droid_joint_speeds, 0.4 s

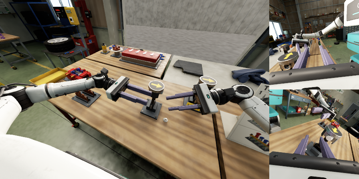R joints 53 40 -52 84 127 -75 84, 461 -45 156, -21 91 -36, 88 34 32, 44. L joints 55 59 -71 102 -14 57 -99, 404 63 219, -12 -99 0, -99 12 0, 44. Torso joints 385. Base. Head 19 44. Camera 148 27 508, 68 24 -69, 33 -94 0

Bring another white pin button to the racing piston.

[0.27, -0.06, -0.16, 0.11, -0.34, -0.27, -0.12, 0.65, 0.00, 0.00, 0.00, 0.00, 0.00, 0.00, 0.00, 0.65, 0.000, 0.000, 0.000, 0.000, 0.00, 0.00]
